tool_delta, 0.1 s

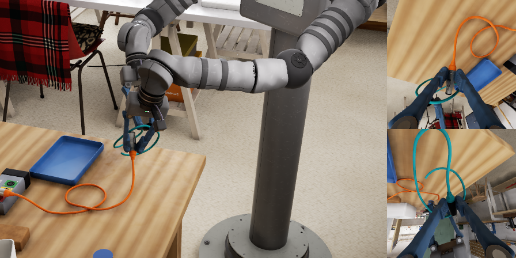R -100 809 1387, 17 69 -70, 94 8 32, 17. L -126 826 1303, -27 95 16, -95 -23 -23, 17. Camera 1689, 2 51 86, 100 -4 0

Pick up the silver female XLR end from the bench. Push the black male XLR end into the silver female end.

R500500500500500500483 L482500490501500500483
